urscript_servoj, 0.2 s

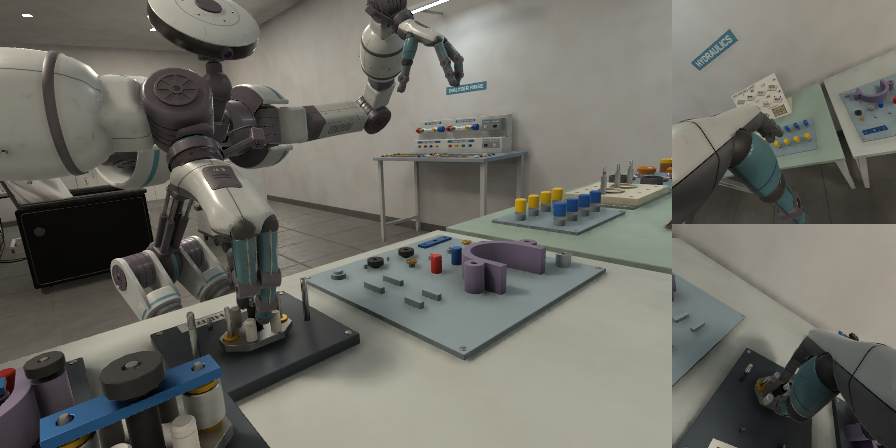R joints 142 81 -108 134 -125 80 -100, 609 -377 56, 1 0 -100, 92 -40 0, 15, tips 21 33 153, 23 83 155, 9 54 88. L joints 123 79 -44 126 90 -102 44, 539 380 347, 0 0 -100, -100 0 0, 119, tips 22 14 152, 30 -130 154, 6 -130 154. Torso joints 334. Camera 941 -677 241, -55 80 -23, 83 55 -7
servoj([2.4699, 1.4143, -1.8845, 2.3389, -2.1782, 1.3898, -1.7455]) # right
rq_move(222) # right
set_thumb([0.021, 0.033, 0.153]) # right
set_index([0.023, 0.083, 0.155]) # right
set_middle([0.009, 0.054, 0.088]) # right
servoj([2.1527, 1.3719, -0.7645, 2.1905, 1.5666, -1.7748, 0.7676]) # left
rq_move(0) # left
set_thumb([0.022, 0.014, 0.152]) # left
set_index([0.030, -0.130, 0.154]) # left
set_middle([0.006, -0.130, 0.154]) # left
set_torso([0.334])

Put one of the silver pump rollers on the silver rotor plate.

servoj([2.4838, 1.3973, -1.8606, 2.3375, -2.1471, 1.4159, -1.7463]) # right
rq_move(221) # right
set_index([0.023, 0.082, 0.155]) # right
set_middle([0.009, 0.054, 0.091]) # right
servoj([2.1521, 1.3730, -0.7645, 2.1902, 1.5667, -1.7737, 0.7667]) # left
